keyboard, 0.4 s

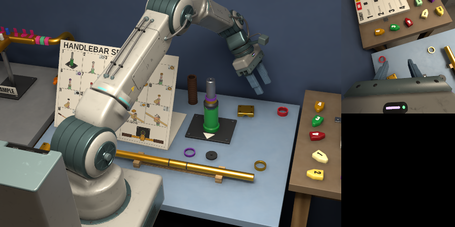R 233 915 1256, 46 84 -27, -50 -1 -86, 54. Base. Camera 1860, -4 63 78, 100 6 0

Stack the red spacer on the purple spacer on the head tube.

> d50 f61 w31 q28 z3
